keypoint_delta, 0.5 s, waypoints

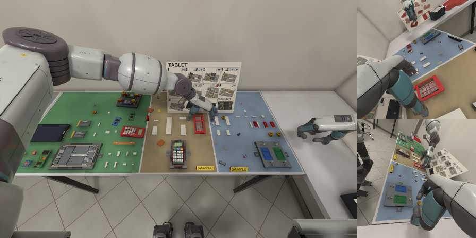R 578 530 292, 0 100 1, -90 -1 43, 12, tips 24 35 133, 26 80 135, 9 54 93. L 125 603 466, 0 100 0, -100 0 -2, 111, tips 22 8 153, 30 -122 155, 5 -124 154. Base. Head 0 53. Camera 666, 0 80 60, 100 0 0

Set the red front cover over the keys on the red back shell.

R500500500500501499500501499t500501500i500499500m500500500 L500505495520499500480499498t500489500i500510500m500511500
